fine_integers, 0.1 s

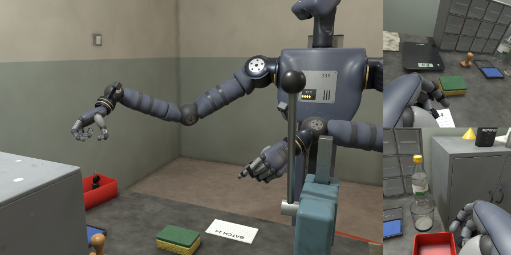R 583 -643 190, 39 42 -82, 82 -57 10, 22, tips 17 21 106, 17 73 107, 7 43 74, -10 40 66, -22 40 59. L 536 -136 152, 0 -78 -63, -100 0 0, 27, tips 16 -18 124, 15 -76 125, 6 -43 74, -10 -40 66, -21 -39 60. Camera 1345 93 473, -88 -43 -23, -44 90 -1
58325,-64254,19030,-24854,-13512,-8390,2245,1707,2056,10580,1656,7269,10738,663,4331,7377,-984,4038,6586,-2161,3954,5895,53551,-13626,15227,16910,-16870,8056,2698,1558,-1760,12449,1526,-7574,12501,635,-4341,7402,-977,-4007,6593,-2147,-3875,5975

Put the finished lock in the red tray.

done
